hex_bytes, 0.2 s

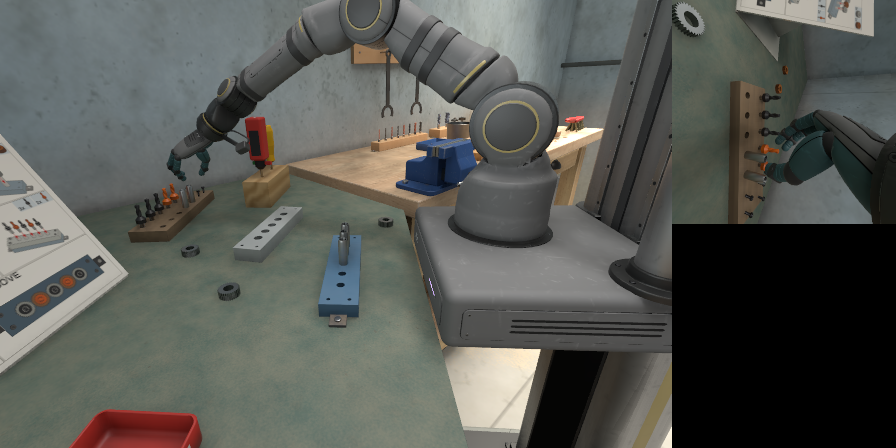R -340 185 761, -28 81 51, -88 0 -48, 28, tips 13 19 104, 20 59 105, 5 60 106. Base. Camera 1167, -2 39 92, 100 4 0

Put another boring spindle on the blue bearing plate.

7118CA9167F56E97ECA6F800800800800800800800800800800800800
